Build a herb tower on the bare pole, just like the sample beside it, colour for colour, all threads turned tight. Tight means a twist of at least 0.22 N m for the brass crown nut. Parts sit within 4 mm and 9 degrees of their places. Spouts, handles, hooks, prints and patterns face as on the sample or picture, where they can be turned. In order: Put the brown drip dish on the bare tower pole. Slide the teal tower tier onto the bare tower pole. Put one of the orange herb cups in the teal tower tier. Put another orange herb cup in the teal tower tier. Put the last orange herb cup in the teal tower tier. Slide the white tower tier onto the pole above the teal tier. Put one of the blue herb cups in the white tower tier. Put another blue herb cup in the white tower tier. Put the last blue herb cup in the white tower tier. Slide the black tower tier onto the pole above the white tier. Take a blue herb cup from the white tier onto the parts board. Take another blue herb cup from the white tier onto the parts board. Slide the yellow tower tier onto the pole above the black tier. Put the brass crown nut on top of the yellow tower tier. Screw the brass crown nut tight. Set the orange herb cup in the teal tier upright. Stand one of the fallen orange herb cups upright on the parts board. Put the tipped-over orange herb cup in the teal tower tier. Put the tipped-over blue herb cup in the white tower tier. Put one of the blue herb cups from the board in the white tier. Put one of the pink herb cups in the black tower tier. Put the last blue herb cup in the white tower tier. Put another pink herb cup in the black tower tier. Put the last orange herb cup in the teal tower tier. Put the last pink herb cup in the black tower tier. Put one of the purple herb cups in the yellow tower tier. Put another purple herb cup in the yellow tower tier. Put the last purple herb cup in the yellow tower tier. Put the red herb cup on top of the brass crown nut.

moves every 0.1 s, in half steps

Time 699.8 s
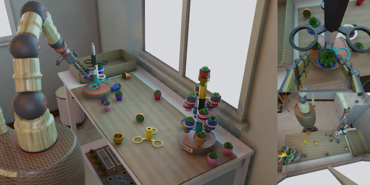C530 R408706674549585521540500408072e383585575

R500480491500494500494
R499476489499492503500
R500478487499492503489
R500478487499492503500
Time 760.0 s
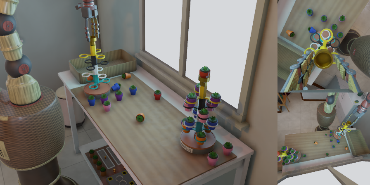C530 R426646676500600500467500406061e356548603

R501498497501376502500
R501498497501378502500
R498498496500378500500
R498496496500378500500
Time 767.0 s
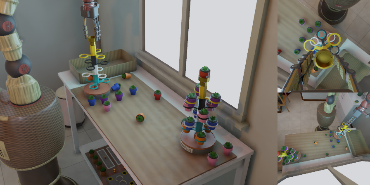C530 R426647676500600500405500531060e356548603

R499498498500392500500
R499498498500380500500
R500498496500378500500
R500498496501378502500
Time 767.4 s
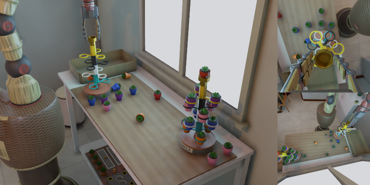C530 R426647676500600500407500464060e356548603

R500498496501376502500
R499496498500376500500
R499496498500378500500
R499496498500378500500
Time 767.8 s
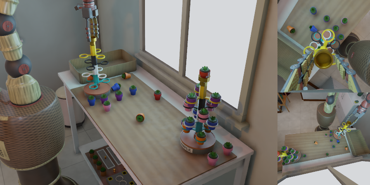C530 R426647676500600500477500403060e356548603

R501498497500378500500
R500498496500378500500
R498498496501378502500
R498498496501378502500
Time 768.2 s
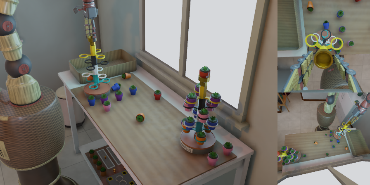C530 R426647676500600500559500419060e356548603

R501498497500376500500
R501498497500376500500
R499496498500378500500
R499498498500378500500
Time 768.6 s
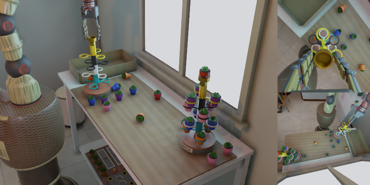C530 R426647676500600499600500493060e356548604

R499498498502378499500
R500498496501378502500
R500496496500378500500
R501496497500376500500
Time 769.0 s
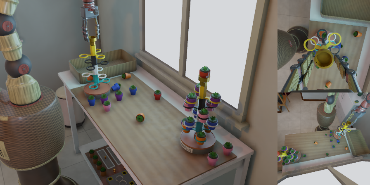C530 R426647675500600500570500571060e356548603

R499498498500376500500
R499498498501378502500
R499498498501382502500
R499496498502396499500
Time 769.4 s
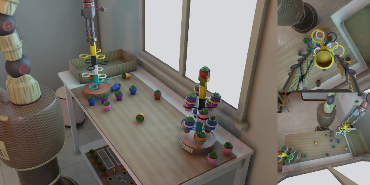C530 R426647676500600500492500600060e357548604

R498496496502418499485
R498496496500448500500
R501498497500472500500
hold
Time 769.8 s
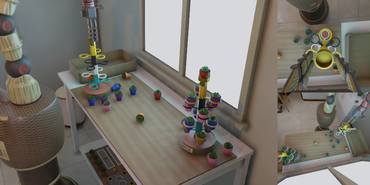C530 R426647676500600500452500588060e356548603

hold
R498496496500500500500
hold
hold
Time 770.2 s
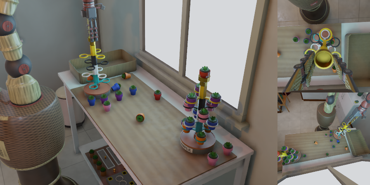C530 R426647676500600500451500587050e356548603

R498496496500500500493
R498496496500500500504
hold
hold
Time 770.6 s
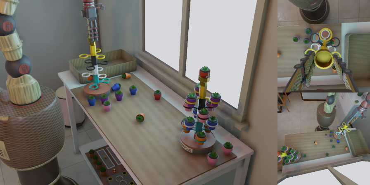C530 R426647676500600500451500587050e356548603

R500496496500524500500
R500496496500552500500
R498496496500586500500
R498496496500608500500
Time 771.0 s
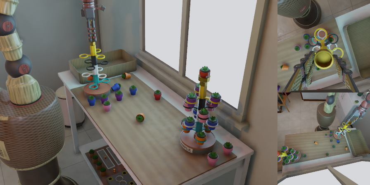C530 R426647676500600500491500600050e356548603

R498496496500620500500
R498496496500622500500
R498496496500622500500
R498496496500622500500
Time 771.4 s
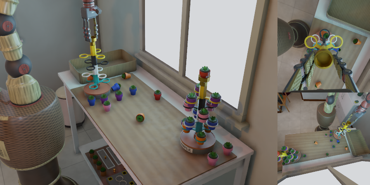C530 R426647676500600500569500572050e356548603

R498496496500624500500
R498496496500624500500
R499496498500624500500
R499496498500622500500
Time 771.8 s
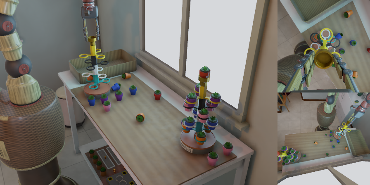C530 R426647676500600500600500493050e356548603

R501496497500622500500
R501496497499622498500
R501496497499624498500
R501496497500624500500
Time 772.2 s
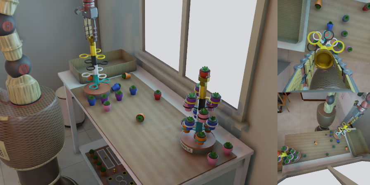C530 R426647676500600500560500420050e356548604

R501496497500622500500
R501496497500622500500
R500494496499622498500
R500494496499624498500
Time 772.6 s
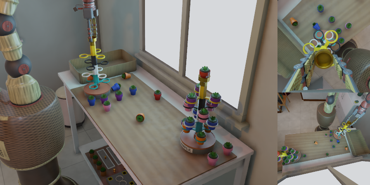C530 R426647676499600500489500401050e356548603

R500494496499624498500
R500494496500622500500
R500494496500622500500
R500494496500622500500
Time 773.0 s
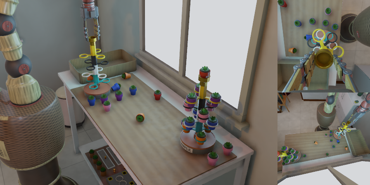C530 R426647676500600500411500453050e356548603

R500494496500624500500
R500494496500620500500
R500494496500604500500
R500494496500582500500
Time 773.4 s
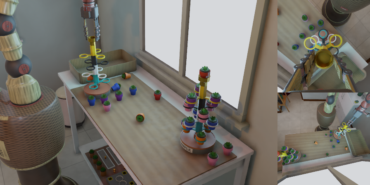C530 R426647676500600501404500529050e356548603

R500494496500552500500
R500494496498528501510
hold
R500494496500504500500
